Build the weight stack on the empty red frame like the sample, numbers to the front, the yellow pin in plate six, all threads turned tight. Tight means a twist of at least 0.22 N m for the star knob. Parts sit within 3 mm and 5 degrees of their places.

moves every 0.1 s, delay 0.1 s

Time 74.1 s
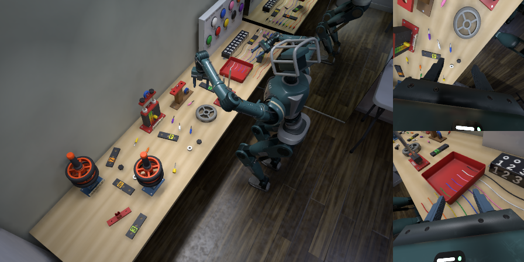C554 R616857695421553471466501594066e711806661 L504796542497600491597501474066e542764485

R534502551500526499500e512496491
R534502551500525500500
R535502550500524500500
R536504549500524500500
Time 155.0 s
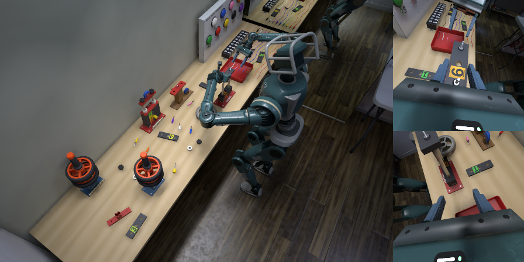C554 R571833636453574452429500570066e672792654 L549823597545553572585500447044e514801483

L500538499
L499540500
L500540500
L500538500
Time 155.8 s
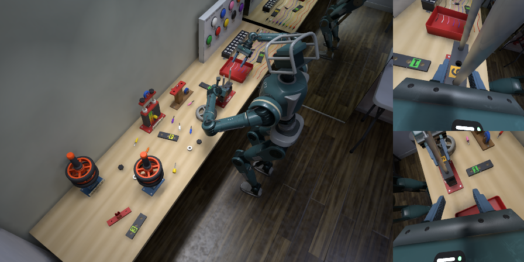C554 R571833636453574452429500570066e672792654 L549854597546552572584500446044e518818483

L500509500
L500505500
L500501500
hold
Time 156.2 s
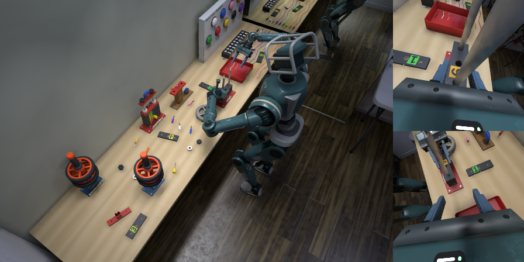C554 R571833636453574452429500570066e672792654 L549857597546552572584500446044e519820483

hold
L500499500500500500518
L500499499500500500522
hold
L500501499
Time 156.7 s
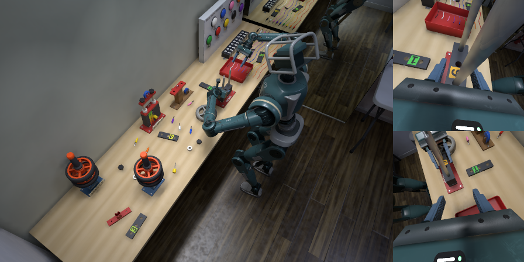C554 R571833636453574452429500570066e672792654 L549857596546552572584500446065e519819483

hold
L499499499
L496495495
L493489490
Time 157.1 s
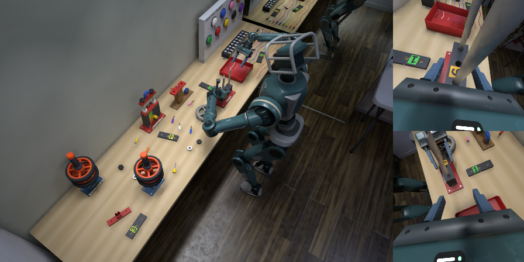C554 R571833636453574452429500570066e672792654 L549856596546552572584500446066e519819482

L491485485
L489481482
L486477478
L482473474
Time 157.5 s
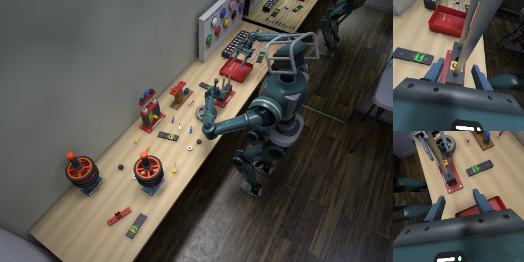C554 R571833636453574452429500570066e672792654 L543848587546552572585500447066e518815473

L480469471499498501500
L478465469497496502500
L476463468496494502500e501471469
L475462469496494502500
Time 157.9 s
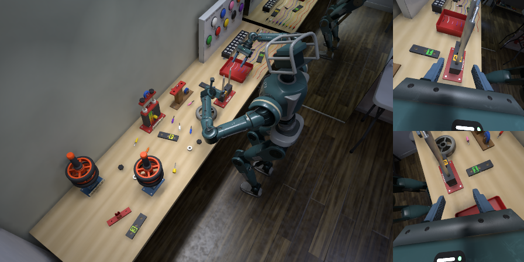C554 R571833636453574452429500570066e672792654 L534832574540556573588500452066e518805459

L475462470495494503500
L475462471493494504500
L473462471493494504500
L472465471493494503500
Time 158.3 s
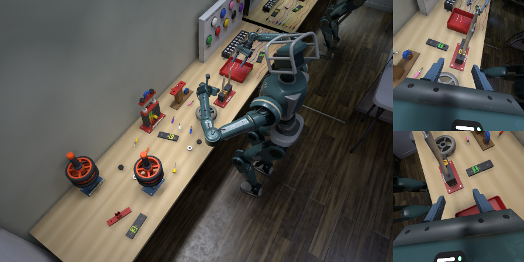C554 R571833636453574452429500570066e672792654 L523815560530564570592501460066e520794449

L474471474493495503500
L477477479494496503500
L482485485496497502500
L488492490498498501500
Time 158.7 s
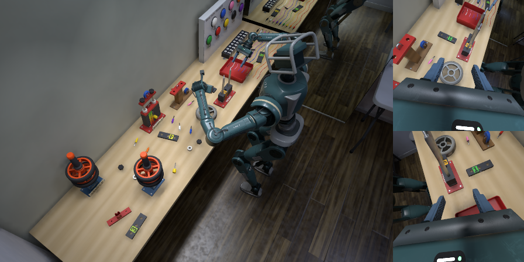C554 R571833636453574452429500570066e672792654 L513805551523571567594501466066e521790446

L494496495
hold
hold
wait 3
B501498497
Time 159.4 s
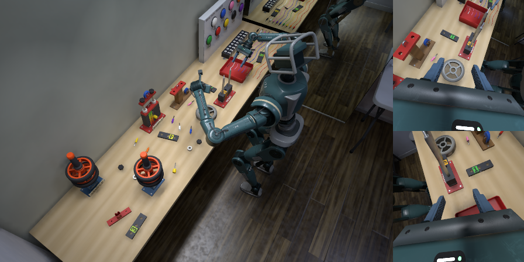C554 R571833636453574452429500570066e672792654 L511804549522572566594501467066e522789446

B504494491
B507490484
B509486478
B511482472
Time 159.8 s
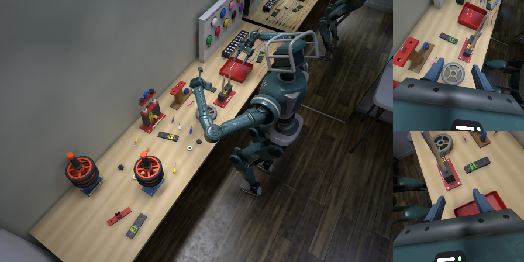C554 R576833643451574454432500573066e678792657 L512804559525572565593501463066e518789455

L500500500 B513477466
B516474461
L500500501499500500500 B517472456
B518469452
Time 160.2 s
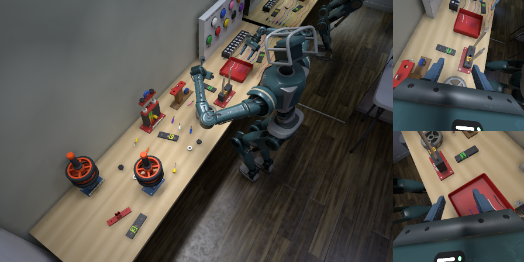C554 R591833662446574460441500581066e694792663 L517804586533572561588501452066e512789482

B520466449
B521464446
B522463443
R500500500 B522462443
